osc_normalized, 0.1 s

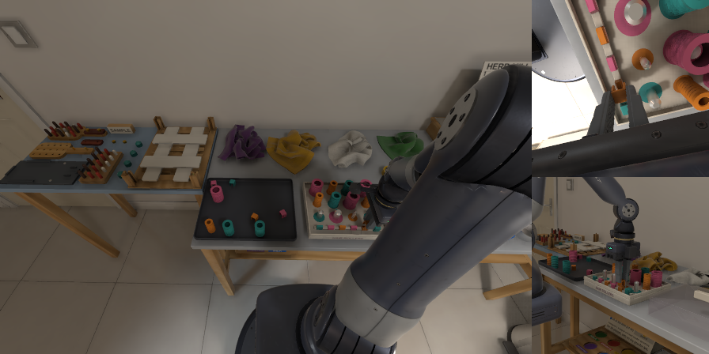R 340 -164 870, -1 0 -100, 100 -2 -1, 18. Base. Head 0 50. Camera 17 153 1472, 64 0 -77, 0 -100 0

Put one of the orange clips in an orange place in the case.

[-0.001, 0.001, -0.033, 0.000, 0.000, 0.000, 0.77, 0.000, 0.000, 0.000, 0.000, 0.000]
